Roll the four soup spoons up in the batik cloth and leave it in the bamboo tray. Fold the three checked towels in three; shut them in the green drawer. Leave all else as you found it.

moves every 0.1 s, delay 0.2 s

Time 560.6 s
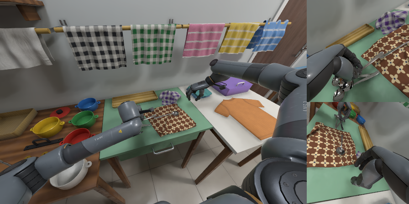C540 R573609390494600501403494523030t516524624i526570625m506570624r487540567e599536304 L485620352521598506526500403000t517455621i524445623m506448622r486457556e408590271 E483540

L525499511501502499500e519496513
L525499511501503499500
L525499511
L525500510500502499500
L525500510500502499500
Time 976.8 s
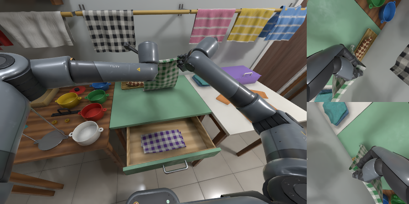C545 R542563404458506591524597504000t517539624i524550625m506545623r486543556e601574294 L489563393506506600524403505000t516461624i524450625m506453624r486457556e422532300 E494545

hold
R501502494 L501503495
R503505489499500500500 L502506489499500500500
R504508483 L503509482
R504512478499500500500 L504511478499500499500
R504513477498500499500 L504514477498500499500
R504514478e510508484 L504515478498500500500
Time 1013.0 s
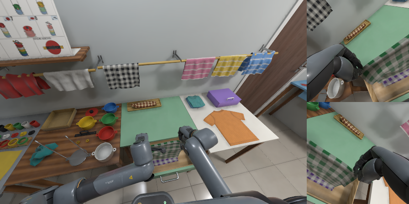C545 R544651320501600495481505598000t517544621i524555623m506553623r486543556e577620216 L489652310501600495518495402000t517457622i524445624m506447623r486457556e413616249 E494545

hold
hold
hold
R501501497 L501502496
R502503493 L502503493
R503506489 L503506489
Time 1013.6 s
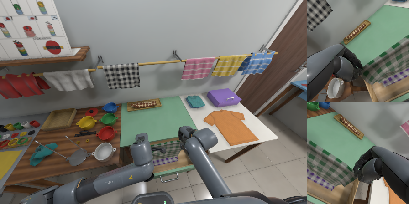C545 R544651320501600495481505598000t517544621i524555623m506553623r486543556e577620216 L489652310501600495518495402000t517457622i524445624m506447623r486457556e413616249 E494545

R504509487 L504508487
R504511488 L504512488
R503513491 L503514491
R502516496501500499500 L501516496
R500517501 L500517500501500500500e498499499
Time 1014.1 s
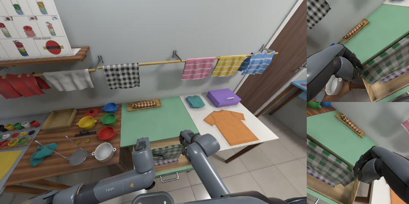C545 R546655315500600495481505598000t517544621i524555623m506553623r486543556e578617209 L491656305501600495518495402000t517457622i524445624m506447623r486457556e413617246 E494545

R499517504501501500500 L499517503e498499501
R499516506502501501500 L498516506502500500500e499499501
R498514508502500501500 L498514509
R498512511502500500500 L498512511502500500500
R498512513502500500500 L498511513502500500500
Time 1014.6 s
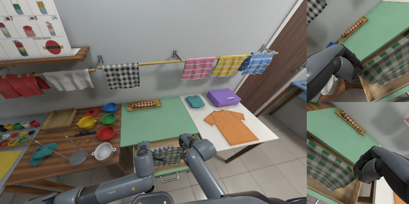C545 R546664315501600497482503598000t517544621i524555623m506553623r486543556e577616207 L491664305500600497519497402000t517457622i524445624m506447623r486457556e413617244 E494545

R497511513 L497510513502500500500
R497511513502500501500 L497511513
R497511512 L498512512501500500500
R498512511 L498511512502500500500
R498512512502500500500 L498511512
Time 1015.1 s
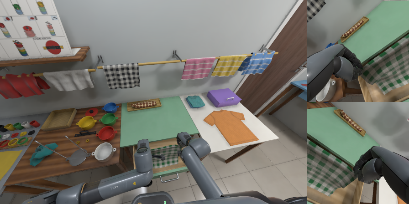C545 R544671322500600500481500598000t517544621i524555623m506553623r486543556e575619212 L489671311500600500518500402000t517457622i524445624m506447623r486457556e413617246 E494545

R498512512 L497512512501500500500
R498512512 L497513512501500501500
R498512512501500500500 L498512512502500501500e502499507
R497512512502500500500 L498512512502500500500e502499507
R497512511502500500500 L498512512e503500505
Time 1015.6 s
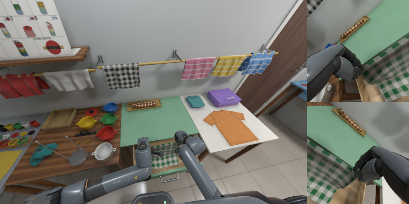C545 R543677328500600502481498598000t517544621i524555623m506553623r486543556e573622218 L488678318499600502518502402000t517457622i524445624m506447623r486457556e415617249 E494545

R497512511502500501500 L498511512502500500500e504500505
R498513511502500501500 L497511512
R498512512 L497512511502500500500
R498512512502500500500 L498512511502500500500
R497512512 L498512512502500500500
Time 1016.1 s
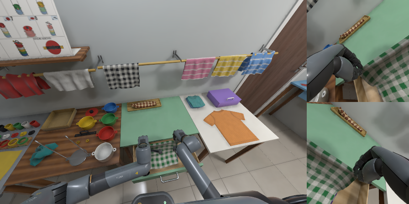C545 R542684335499600505481495598000t517544621i524555623m506553622r486543556e571623224 L487684325499600505518505402000t517457622i524445624m506447623r486457556e417617252 E494545

R497512510502500500500e499502511 L498511511
R497509509e503501510 L498509509501500500500
R499507506501500500500e505500508 L499507507
R499505505501500501500e505500507 L499505505501500500500
hold
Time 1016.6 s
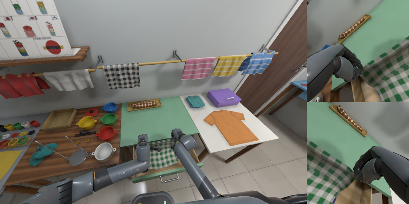C545 R541690341499600508481492598000t517544621i524555623m506553622r486543556e570625229 L486690331499600507519507402000t517457622i524445624m506447623r486457556e420617254 E494545

hold
hold
hold
L500500500
hold
hold
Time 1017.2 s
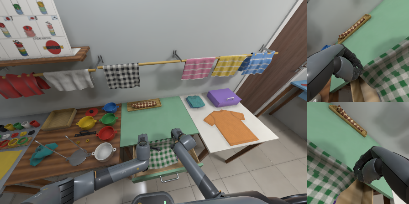C545 R541692342498600509481491598000t517544621i524555623m506553622r486543556e571625231 L485692332499600508519508402000t517457622i524445624m506447623r486457556e421617255 E494545

R500500500
hold
R500501500 L500501500
R500504499 L500504499
R500507498 L501507497
R501510496 L501511495
R502512493 L501512493
R502511491 L502511491
R502510489 L502510490
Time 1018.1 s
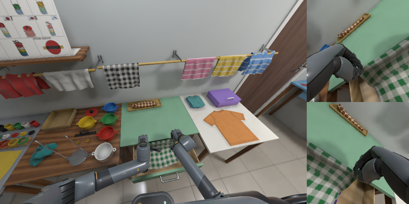C545 R541695341498600509481491598000t517544621i524555623m506553622r486543556e570625231 L485695331499600508519508402000t517457622i524445624m506447623r486457556e422618254 E494545

R502510489 L502510489
R502510489 L502510489e501501497
R502510489 L502510489
R502509489e505498495 L502509489
R502509489e508498496 L502509489
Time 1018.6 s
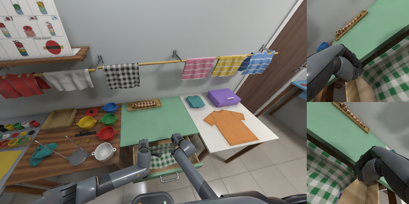C545 R542700336498600509481491598000t517544621i524555623m506553622r486543556e569624227 L487701326499600508519508402000t517457622i524445624m506447623r486457556e423619252 E494545

R502510489e504498495 L502509490
R502510489e499499494 L503510489
R502510490e497500494 L502510489
R502510490e496500494 L501510489
R502510490e496499494 L502510490
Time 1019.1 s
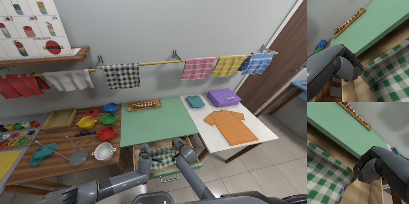C545 R543706330498600509481491598000t517544621i524555623m506553622r486543556e571623224 L488706320499600508518508402000t517457622i524445624m506447623r486457556e424620249 E494545

R502510490499500499500e498499496 L502510490
R502511490e502499497 L502511490
R502511490e504499498 L502511490499500500500
R502511490 L502510490
R501509491 L502509491
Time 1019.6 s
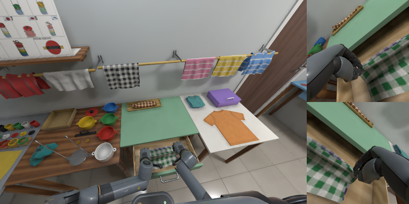C545 R544711324499600508481492598000t517544621i524555623m506553622r486543556e570623221 L489712314499600508519508402000t517457622i524445624m506447623r486457556e426622247 E494545

R501508492499500500500 L501508493
R501506494 L501506495
R501504497 L500504496
hold
hold
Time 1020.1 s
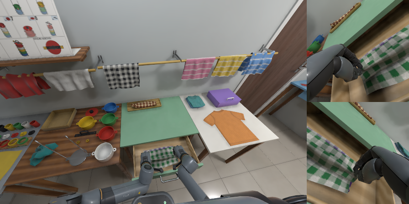C545 R545716320499600507481493598000t517544621i524555623m506553622r486543556e569623220 L490716310498600507519507402000t517457622i524445624m506447623r486457556e429623245 E494545

hold
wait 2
R501500499 L501501499499500500500
R501502497 L501502497
R501503496499500500500 L501503496
R501503495 L501503496499500500500
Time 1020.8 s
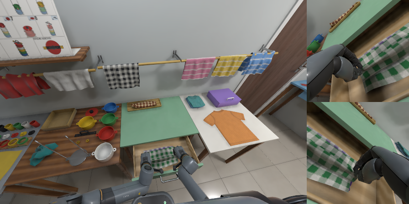C545 R545717319499600507481493598000t517544621i524555623m506553622r486543556e569623220 L490717309499600506519507402000t517457622i524445624m506447623r486457556e429623245 E494545

R501503496499500500500 L501503496
R501504495 L500503495499500499500
R500503496499500500500 L500504495
R500503495 L500504496499500500500
R501503496499500499500 L501503496
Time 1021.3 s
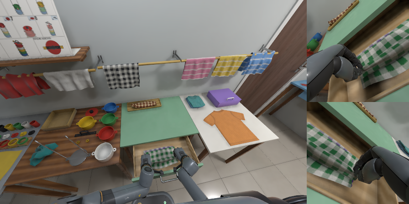C545 R545719317499600505481495598000t517544621i524555623m506553622r486543556e569623219 L490719306499600505519505402000t517457622i524445624m506447623r486457556e429623244 E494545

R501504495 L501503496499500500500
R501504496499500500500 L501503496
R501504495498500500500 L501503496498500500500
R501503496 L501503496
R501503496499500500500 L501504496
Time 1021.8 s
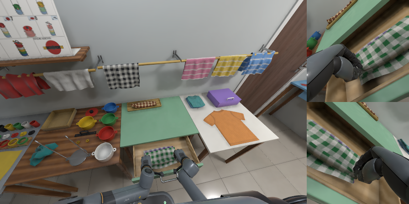C545 R546720314499600503481497598000t517544621i524555623m506553622r486543556e568623218 L491721304499600503519503402000t517457622i524445624m506447623r486457556e430623243 E494545

R500504496499500500500 L501504495499500499500
R500504495499500500500 L500503495
R501503496499500500500 L500503496499500500500
R501502497499500499500 L501503497499500500500
L501502498499500500500
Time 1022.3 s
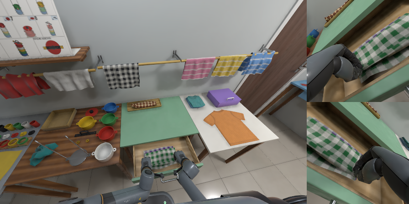C545 R546722312499600501481499598000t517544621i524555623m506553622r486543556e569623218 L491722302500600501519501402000t517457622i524445624m506447623r486457556e431624242 E494545

R500501499
hold
hold
hold
hold
Rt502515494i499492498m500494497r500500501 Lt503484493i499510496m500506497r500500501
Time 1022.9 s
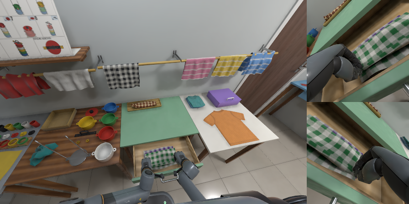C545 R547723311500600500481500598000t517544621i524555623m506553622r486543556e568622218 L491723301500600500519500402000t517457622i524445624m506447623r486457556e431624242 E494545

Rt501504498i500498499m500499499r500499505 L500500501t501494498i500504499m500501500r500501505
R500500501t500493502i500503501m500505502 Lt500505501i500498500m500495501r500500507
Rt499489503i501507502m500506502r500498507 Lt500508502i500496501m500494502r500502508
Rt499489503m500506502r500499506 Lt500509502i500496501m500494502r500502506
Rt500495501i500501500m500502500 Lt500505501i500498500m500498501r500501503
Rt500494500i500505500m500505500r500500502 Lt500506500i501495500m500495500
hold
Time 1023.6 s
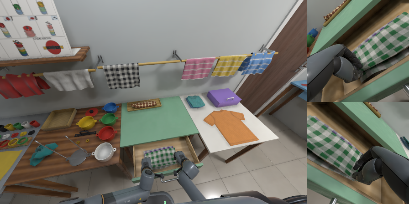C545 R547723311500600500481500598007t517535624i525559625m506559625r487540565e568623218 L491723301500600500519500402007t517465623i525441625m506441625r487460566e431624242 E494545

Lm500496500
hold
hold
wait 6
R500495500 L500495500
R500490501 L500490500e492498502
